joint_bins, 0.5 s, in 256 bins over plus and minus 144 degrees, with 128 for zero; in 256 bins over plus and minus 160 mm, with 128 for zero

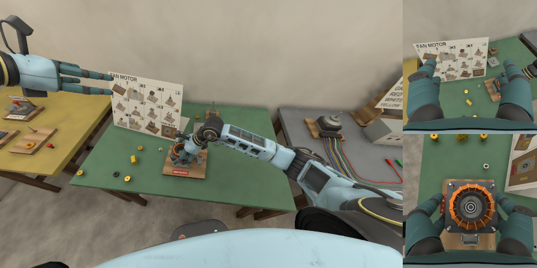R joints 39 30 -59 108 -123 67 -105, 440 21 911, 15 55 -82, 97 -26 1, 87, tips 19 -53 131, 19 50 132, -19 49 132, -19 -44 132. L joints 45 57 -9 120 -101 81 -83, 520 230 1240, 67 -47 -57, -58 -82 0, 112, tips 19 66 131, 19 -66 131, -19 -66 131, -19 66 131. Torso joints 749. Base. Camera 128 -12 1441, 60 -11 -79, -17 -99 0

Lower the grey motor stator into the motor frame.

127 128 127 127 127 126 127 163 128 128 128 128 128 128 128 129 128 128 128 128 128 128 128 128 128 128 128 255 128 128 128 128 128 128 128 128 128 128 128 128 128 128 128 128
